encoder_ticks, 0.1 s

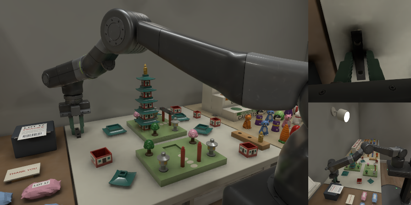R joints -31 81 23 0 77 32, 740 339 13, 0 0 -100, -2 -100 0, 23. Torso joints 474. Base. Camera -72 392 333, 86 -43 -26, -45 -89 -2
1692,2968,2306,2051,2919,2415,23,474,0,0,2048

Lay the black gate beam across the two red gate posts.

1690,2964,2313,2049,2911,2417,16,474,0,0,2048
